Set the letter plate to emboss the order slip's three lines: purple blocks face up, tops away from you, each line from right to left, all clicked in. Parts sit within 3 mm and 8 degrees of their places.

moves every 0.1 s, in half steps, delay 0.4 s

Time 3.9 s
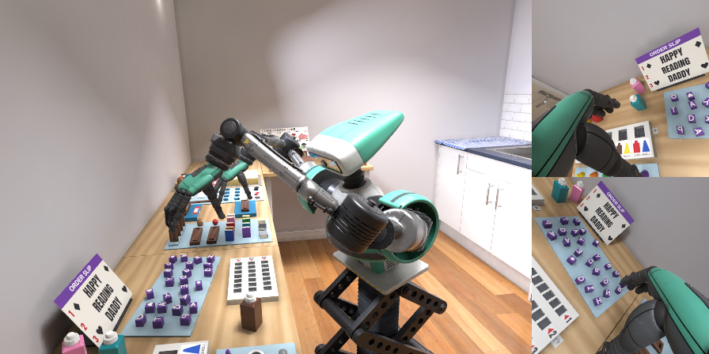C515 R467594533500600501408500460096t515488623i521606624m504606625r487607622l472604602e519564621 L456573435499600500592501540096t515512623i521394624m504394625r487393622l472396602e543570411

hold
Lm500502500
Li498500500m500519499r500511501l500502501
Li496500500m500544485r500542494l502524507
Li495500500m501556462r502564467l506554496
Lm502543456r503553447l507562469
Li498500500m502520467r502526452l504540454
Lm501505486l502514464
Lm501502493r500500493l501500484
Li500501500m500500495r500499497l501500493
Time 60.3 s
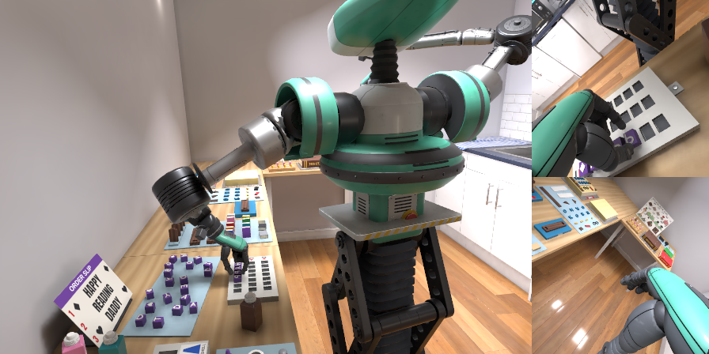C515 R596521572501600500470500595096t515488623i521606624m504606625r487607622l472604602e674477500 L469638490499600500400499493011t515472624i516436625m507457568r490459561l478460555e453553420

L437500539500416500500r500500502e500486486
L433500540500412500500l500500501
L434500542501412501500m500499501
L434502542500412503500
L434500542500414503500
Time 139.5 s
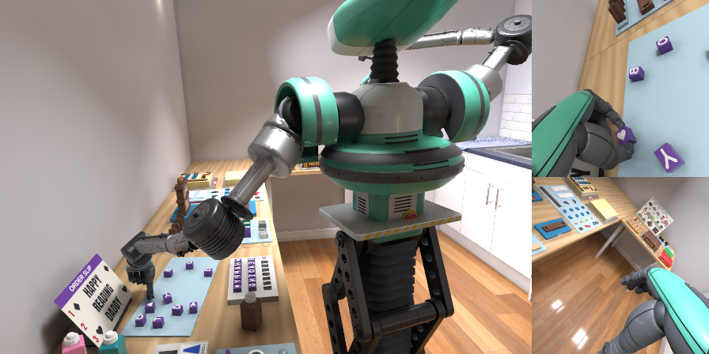C515 R596521572501600500470500595096t515488623i521606624m504606625r487607622l472604602e674477500 L403645478499600500540501408011t515472625i515435626m507457574r490459566l479461560e472567405

L500496500i502511497m500500497r500500497
L500480500i502511497m500500497r500500497l501499498
L501462501t501489497i501511497m500500497l501500498
L514454508500494500500m500500497r500500497l500500498
L533458515500486500500m500500497r500500497l500500498
L558474526500476500500
L581486537500468497500m500500497r500499497l500499498
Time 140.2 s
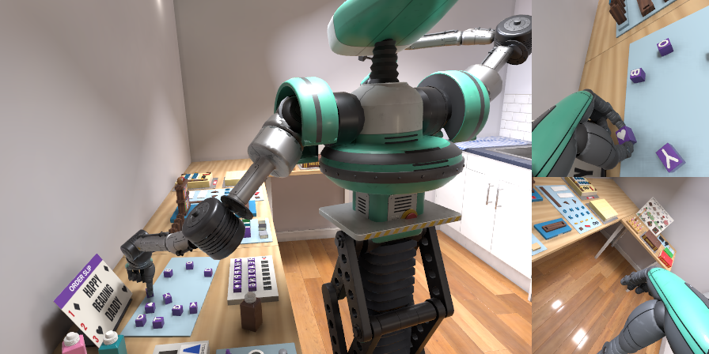C515 R595521572501600500470500595096t515488623i521606624m504606625r487607622l472604602e674477501 L403642478499600500540501408009t515470624i516436625m507457570r490459562l479460556e472566404

L602494547500460497500
L611496555500456500500
L615498557499454501500m500499498r500499498l500499498
L615498557500452500500
L615498557500452500500
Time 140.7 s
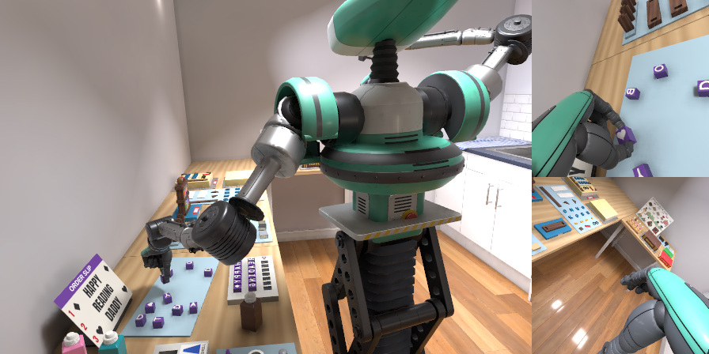C515 R595521572501600500470500595096t515488623i521606624m504606625r487607622l472604602e674477501 L420635485500600500560500420009t515470624i515436625m507457565r490459558l479459553e481569397

L614498558499452501500e577546556
L614500558499454501500e527526546
L614500555500454500500e495518545
L612500554500452500500e494522561
L611502553499454499500e494524575
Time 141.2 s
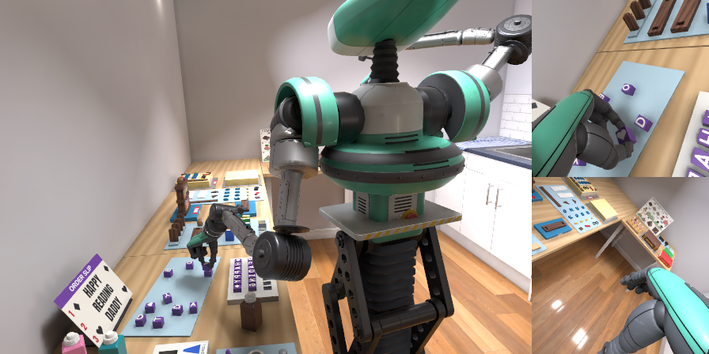C515 R596521572501600500470500595096t515488623i521606624m504606625r487607622l472604602e674477501 L448634498500600501586501449009t515470624i515436625m507456563r490458556l478458551e504585406

L604508548499458499500e490520579
L588514541497464500500e499516575
L564520532497474500500e518512559
L543524519499482499500
L523518508
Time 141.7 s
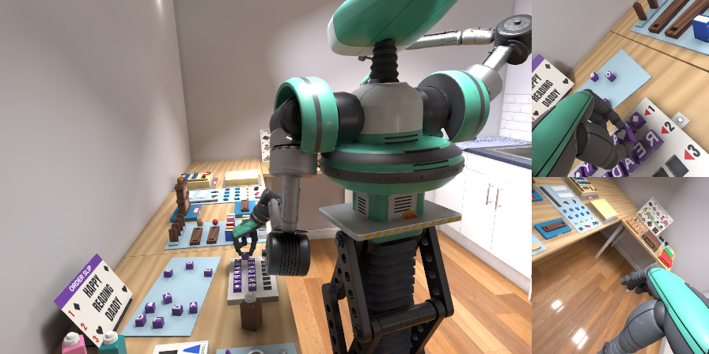C515 R596521572501600500470500595096t515488623i521606624m504606625r487607622l472604602e674477500 L480635514499600501600501492009t515470624i515436625m507456563r490458556l478458551e507592425

hold
hold
hold
hold
hold
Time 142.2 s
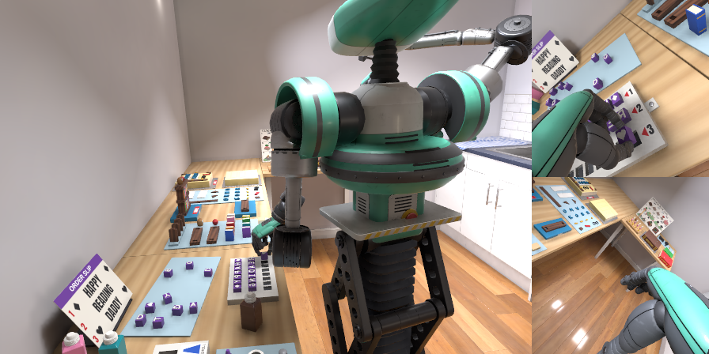C515 R596521572501600500470500595096t515488623i521606624m504606625r487607622l472604602e674477501 L491639519499600500600501507009t515470624i515436625m507456563r490458556l478458551e511594434

L497510500500502500500
L496520501501504499500
L497520500e487500496
L499514499e482498499
L499510499e480498500
L500510500e484498502
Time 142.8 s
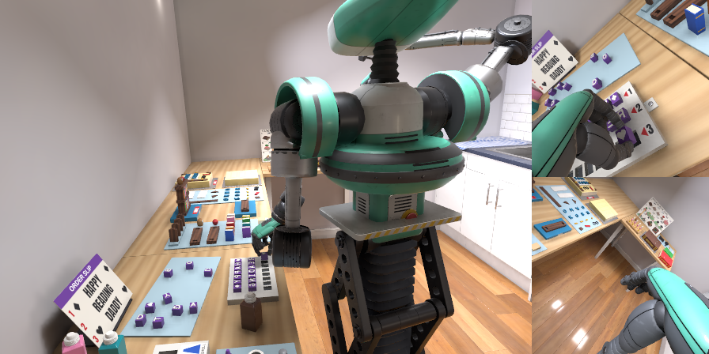C515 R596521572501600500470500595096t515488623i521606624m504606625r487607622l472604602e674477500 L490640519499600500600501506009t515470624i515436625m507456563r490458556l478458551e511594434

hold
hold
L499500499
hold
hold
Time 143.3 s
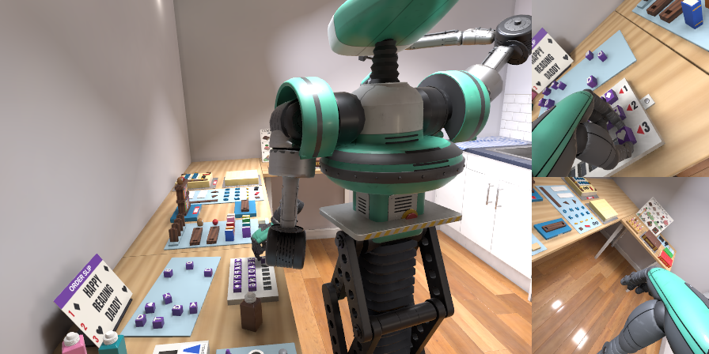C515 R596521572501600500470500595096t515488623i521606624m504606625r487607622l472604602e674477500 L490644519500600501600500505010t515471624i515437625m507456563r490458556l478458551e507593434

hold
L500504500t501482494i503517494r499499501l500500501
L500506500t501475491i504524491
L499512499t501474490i504524490r499499500e492498500
L499518499t502473490i505525490m500499500e484498502
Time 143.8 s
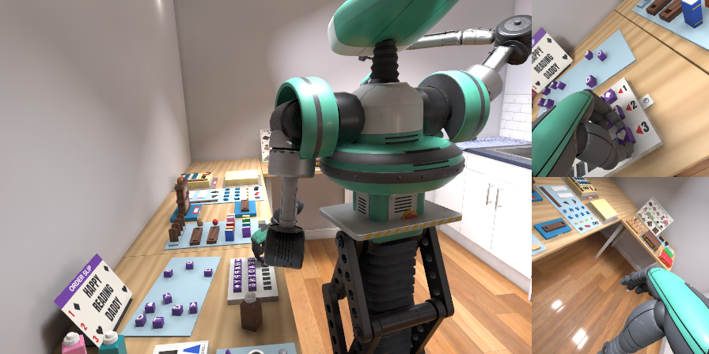C515 R596521572501600500470500595096t515488623i521606624m504606625r487607622l472604602e674477500 L490644519500600501600500505010t515471624i515437625m507456563r490458556l478458551e507593434

L499522499l500500499e483498503
L497524497t503473490i505526490e484498502
L497526500t503471488i502527488e490500502
L497524500t501477492i501521492
L497514497t502492498i503509498
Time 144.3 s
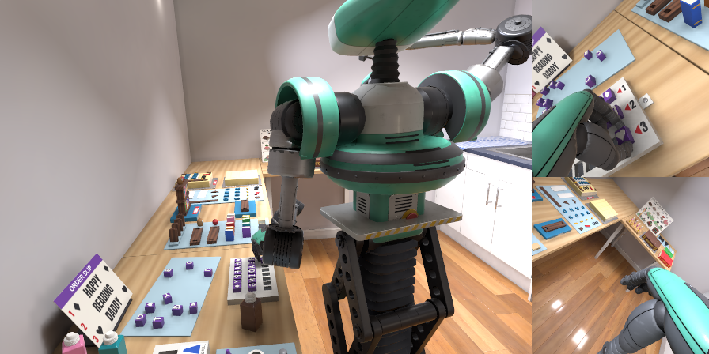C515 R596521572501600500470500595096t515488623i521606624m504606625r487607622l472604602e674477500 L490645519500600502600500505009t515470624i515437625m507456563r489457556l478458552e505593434

L499502499t502500500i504500500
L499496499t501499500
L499492499i502501500
L500492500t499498500i497499500m499502511r501503510l501503509
L500494500t500493498i497502499m499502510r501503509l501502508
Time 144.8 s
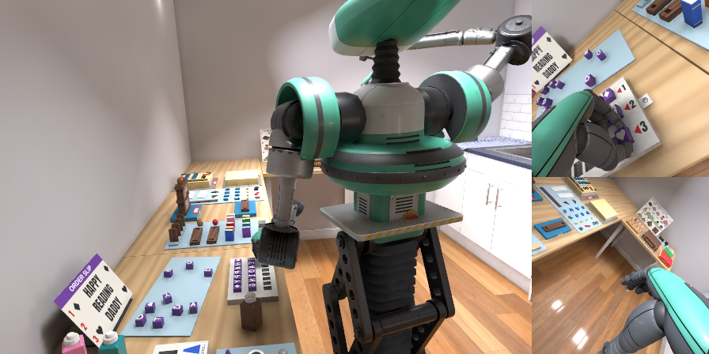C515 R596521572501600500470500595096t515488623i521606624m504606625r487607622l472604602e674477500 L490645519500600501600500505010t515471624i517437625m507455563r489457556l478458551e503593435

Lt500488497i498507498m500501505r500501505l501501504
Lm500500497r500500497l501499498
Lt500493499i500505499m500500498r500500498l501500498
L497494500t500498500i500501500m500500501r500501501l500500501
L497490500t500501500i500499500r500500502
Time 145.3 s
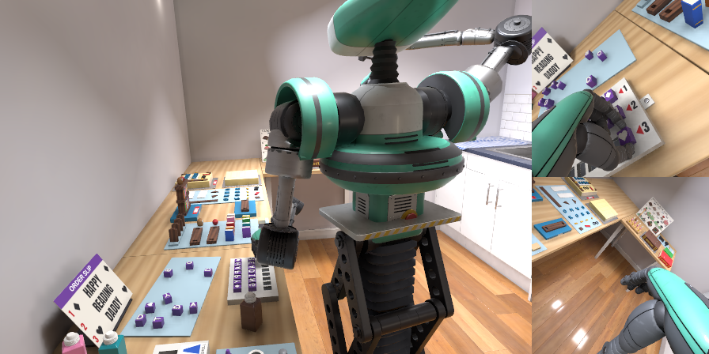C515 R596521572501600500470500595096t515488623i521606624m504606625r487607622l472604602e674477500 L490644519500600501600500505011t516472625i517436625m506457571r490460563l478461557e503593434

L500480500t500501500i500498500m500500502r500500502l500500502
L499470499t500502500i500497500
L487470496500502500500t500504500i500496500m500500502r500500501
L470478490i500496500r500500501l500500501
L446488484500504500500m500500502r500500502
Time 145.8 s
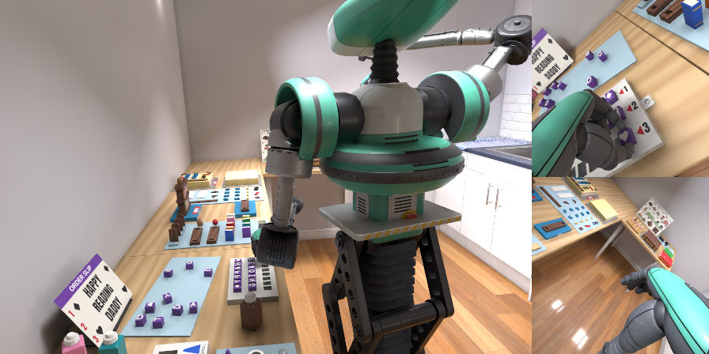C515 R596521572501600500470500595096t515488623i521606624m504606625r487607622l472604602e674477500 L490643519500600501600500505011t515473625i516436625m507457571r490460563l479460557e503593434

L423496478500504500500i499498501l500500501e457484472
L406500473500504500500i499499500e450480465
L396500469500506500500i499499500e450476462
L392500467499506501500e451474461
L394500469499506501500
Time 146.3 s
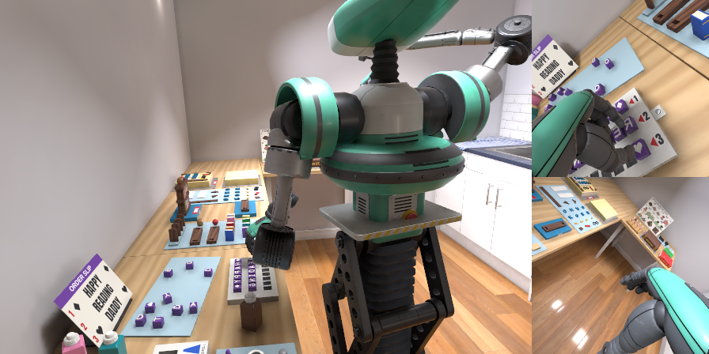C515 R596521572501600500470500595096t515488623i521606624m504606625r487607622l472604602e674477500 L484637517500600501600500503017t515476625i516431625m507457573r490460565l478461559e499592432

L405500471500506500500
L418502475
L439510482501502501500
L460520486
L482516493499502501500
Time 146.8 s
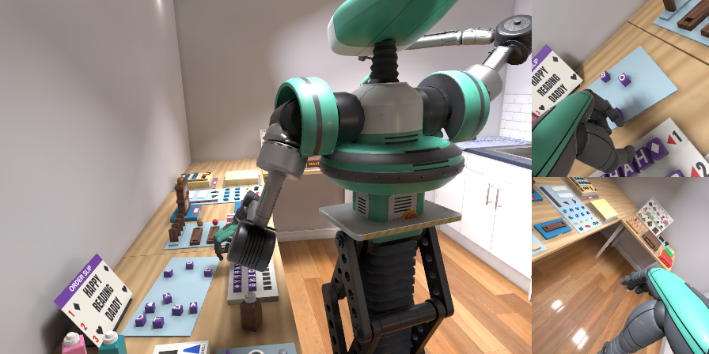C515 R596521572501600500470500595096t515488623i521606624m504606625r487607622l472604602e674477500 L457637509500600500600500498018t515476624i515430625m507457574r490460566l478461559e487586423

L494506497
hold
hold
L501510501
L501520501503500500500
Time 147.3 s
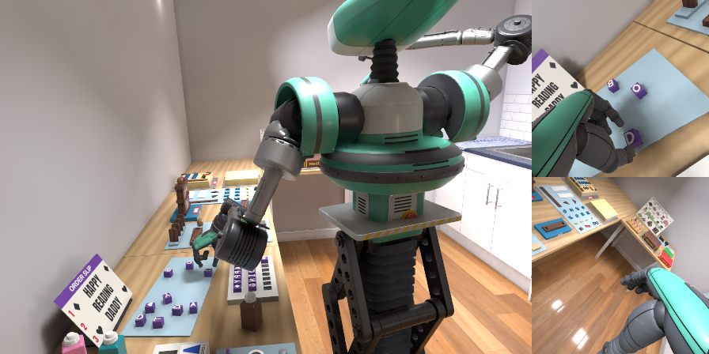C515 R596521572501600500470500595096t515488623i521606624m504606625r487607622l472604602e674477500 L443640505499600500600501495018t515476624i515430625m507457574r490460566l478461559e482583419

L501524501
L500522500t500497500i500502500e497500500
L500512500t499495500i500508500e496498501
Lt500495500i501510500
Lt500495500i500505500
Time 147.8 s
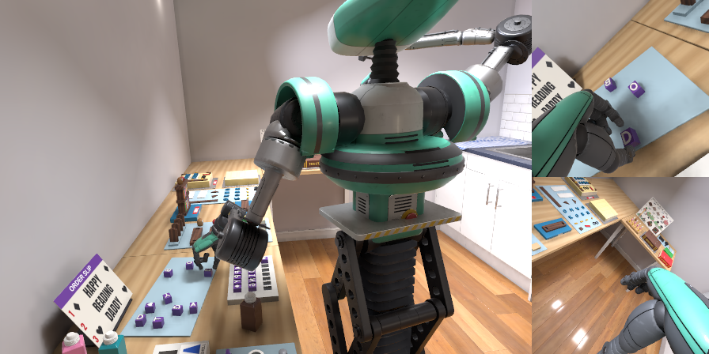C515 R596521572501600500470500595096t515488623i521606624m504606625r487607622l472604602e674477501 L443643505499600501600501495018t515476624i515430625m507457574r490460566l478461559e483583419

L500500500t500499500i500501500
Lt500494498i500504498r500500499
Lt501491497i501509497m500500497r500500497l501500498
Lt501488497i502511497
L500496500m500500497r500500497l501500497
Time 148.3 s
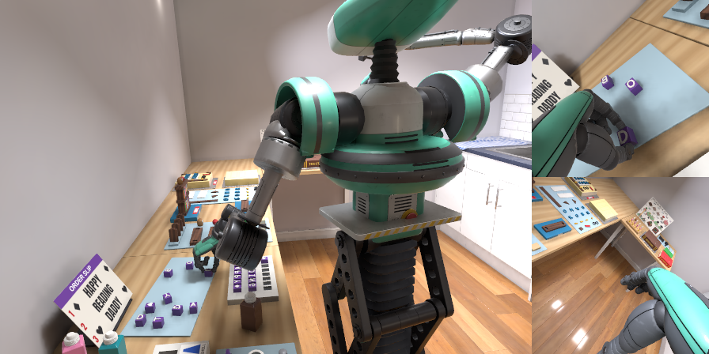C515 R596521572501600500470500595096t515488623i521606624m504606625r487607622l472604602e674477500 L443645505499600501600501495011t515472625i515436626m507457574r490460566l478461559e483583419

L500480500m500500497r500500497
L501464499500504500500m500500497r500500497l500500498
L506456500500512500500m500500497r500500497l500500498
L514458503500524500500
L525472503500544500500m500500497r500500497l500499498
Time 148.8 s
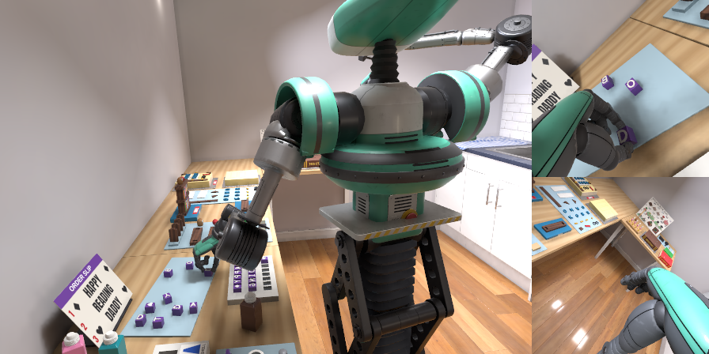C515 R596521572501600500470500595096t515488623i521606624m504606625r487607622l472604602e674477501 L443644505499600501600501495009t515471624i516437625m507457571r490460563l479461557e483583419

L533484504500564500500
L540492505500578500500m500500497r500499498l500499498e451436450
L547496507501586499500e442424457
L550500507501590499500m500499498r499499499l500499498e435414470
L550500507501592499500e428408491
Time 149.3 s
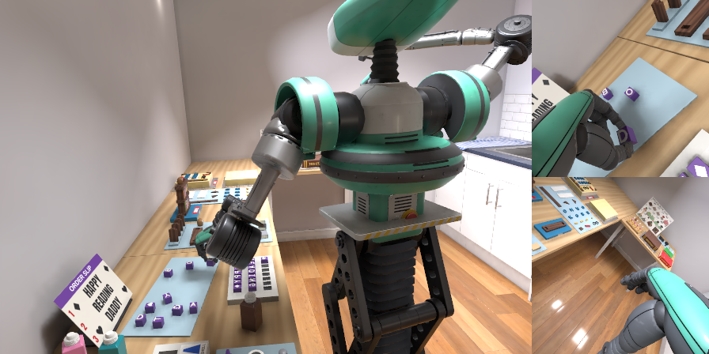C515 R596521572501600500470500595096t515488623i521606624m504606625r487607622l472604602e674477501 L447635506499600501596501471009t515471624i516436625m507457567r491460559l479460554e479579414

L550500507501592499500e420398514
L548500508501590499500m500499499r500498499e416394543
L545500508501584499500
L543500508500580500500e440416570
L537500505500570500500e461444560
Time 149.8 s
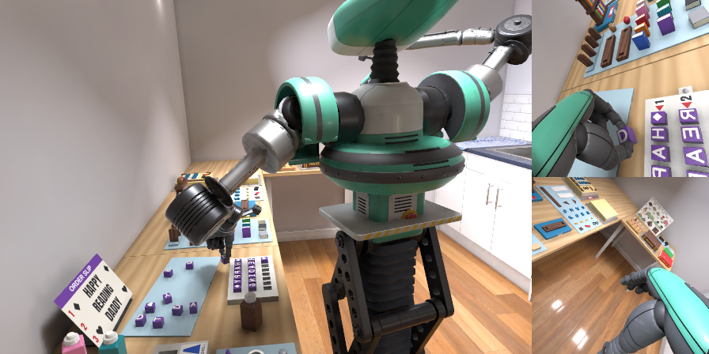C515 R596521572501600500470500595096t515488623i521606624m504606625r487607622l472604602e674477501 L460634508500600501547501412010t515471624i516436625m507456564r490459557l478459551e464559405

L527498504500558500500e479472541
L523498503500552500500
L526496505501552499500
L531498505500560500500
L541500507500568500500
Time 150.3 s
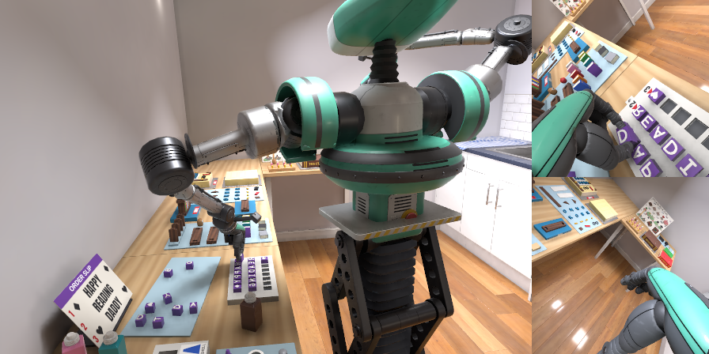C515 R596521572501600500470500595096t515488623i521606624m504606625r487607622l472604602e674477500 L471635509500600501478501403010t515471624i516436625m507455563r490457556l478458551e448537419

L545498508501578499500
L548498508501586499500
L547502509500586500500
L543510508499578501500
L534518505499562501500
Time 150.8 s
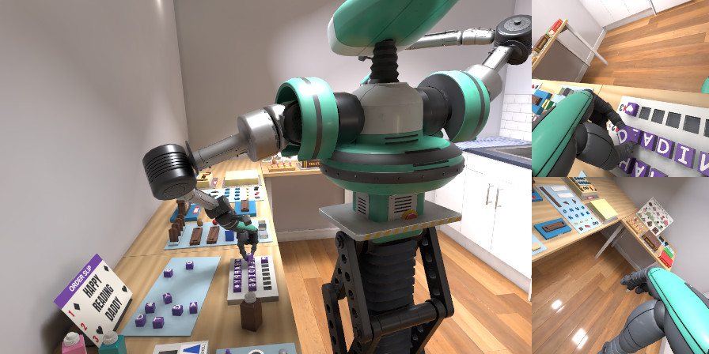C515 R596521572501600500470500595096t515488623i521606624m504606625r487607622l472604602e674477500 L479635510500600501431500427010t515471624i516436625m507455563r490457556l478458551e447542424

L525524503499544501500
L514520500500526500500
L506510500
L500502500500502500500t502490498
hold
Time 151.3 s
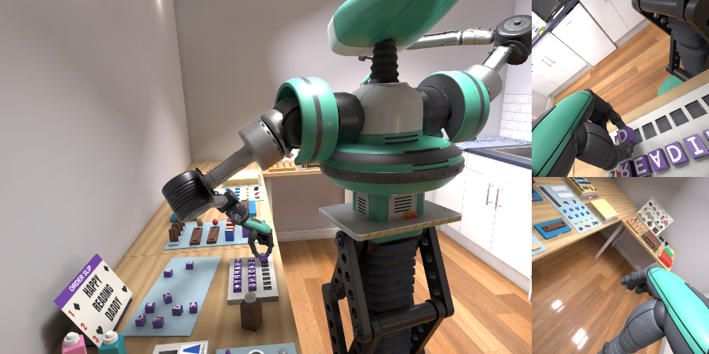C515 R596521572501600500470500595096t515488623i521606624m504606625r487607622l472604602e674477500 L490637512500600501401500486010t515471624i516436625m507455563r490457556l478458551e453559434

hold
L500508497500498500500
L500516497
L500516497500498500500
L500512500
